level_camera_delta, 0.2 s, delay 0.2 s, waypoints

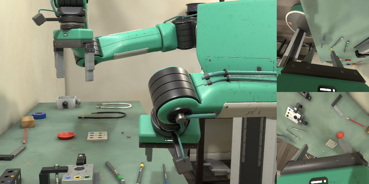R -173 83 812, 0 100 0, -78 0 63, 110. L 58 236 618, 1 74 67, -100 -1 3, 57. Camera 299, 0 16 99, 100 0 0

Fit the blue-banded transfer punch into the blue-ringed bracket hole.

R500500499500500500500 L502500501500501500482
